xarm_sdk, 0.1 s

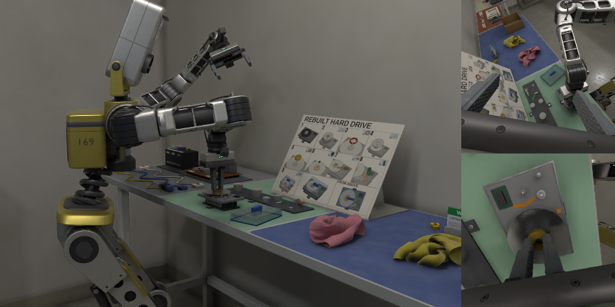R 355 26 863, 0 0 -100, -95 -30 0, 15. L 450 171 1259, 9 -84 -53, -91 15 -39, 110. Base. Camera -43 -1687 1259, 25 96 -16, 97 -25 0
right.set_servo_cartesian([354.8, 25.9, 862.8, -179.7, 0.0, -72.6])
right.set_gripper_position(117)
left.set_servo_cartesian([449.9, 170.6, 1258.6, -143.3, -48.8, -128.6])
left.set_gripper_position(850)
base.move(0.0, 0.0, 0.0)

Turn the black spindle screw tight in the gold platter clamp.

right.set_servo_cartesian([353.9, 26.1, 861.8, -179.7, 0.0, -62.1])
left.set_servo_cartesian([450.1, 170.7, 1258.6, -143.4, -48.8, -128.6])
base.move(-0.1, 0.0, 0.0)
